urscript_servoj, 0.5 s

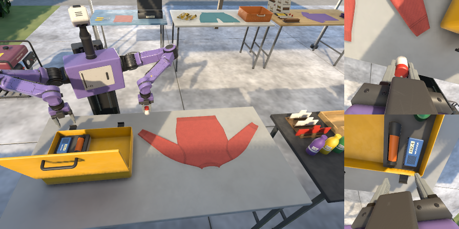R joints 153 63 39 132 -36 -98 85, 370 -240 193, 0 0 -100, 0 -100 0, 70. L joints 132 67 48 133 -53 -93 73, 374 238 117, 0 0 -100, -24 -97 0, 33. Torso joints 703. Base. Camera 1287 -42 999, -63 33 -70, 44 90 3
servoj([2.6739, 1.1064, 0.6890, 2.3028, -0.6294, -1.7063, 1.4777]) # right
rq_move(66) # right
servoj([2.3013, 1.1680, 0.8324, 2.3238, -0.9212, -1.6274, 1.2796]) # left
rq_move(165) # left
set_torso([0.703])
set_base([0.000, 0.000, 0.0000])

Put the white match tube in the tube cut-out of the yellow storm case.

servoj([2.6764, 1.1070, 0.6892, 2.3015, -0.6257, -1.7091, 1.4771]) # right
servoj([2.3085, 0.9119, 0.9017, 1.9897, -0.7101, -1.6296, 1.4174]) # left
rq_move(177) # left
set_torso([0.702])
set_base([0.000, 0.000, -0.0001])
